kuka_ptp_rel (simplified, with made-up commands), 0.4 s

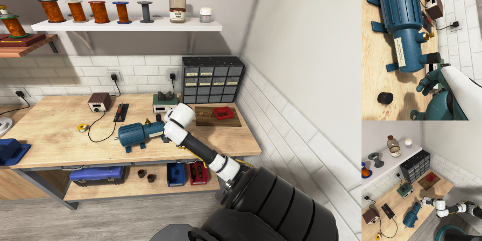R joints 3 36 120 8 -82 -2, 438 -440 936, 1 -51 -86, 100 9 -4, 35, tips 15 21 124, 24 71 125, 6 72 125, -10 40 66, -21 39 60. Torso joints 358. Base. Head -46 42. Camera 63 -65 1465, 50 -53 -68, -72 -70 2

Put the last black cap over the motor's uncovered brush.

PTP_REL {A1 -12.29, A2 13.93, A3 -1.57, A4 13.26, A5 21.48, A6 0.69}
GRIP(35.9)
SET_index({index_x 0.1, index_y 1.1, index_z -0.1})
